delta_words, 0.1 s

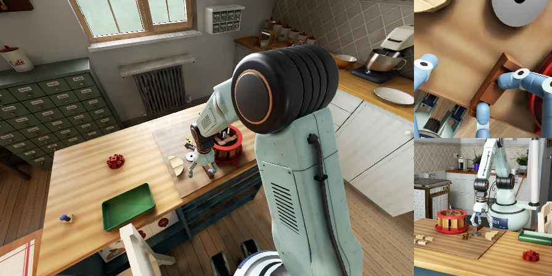R -12 628 384, 0 100 0, 87 0 49, 70, tips 0 -71 147, 25 14 136, -25 14 136. Base. Camera 664, 0 73 68, 100 0 0

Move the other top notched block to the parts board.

R up 7 open 2t500500500i500501501m499501502 B500500500
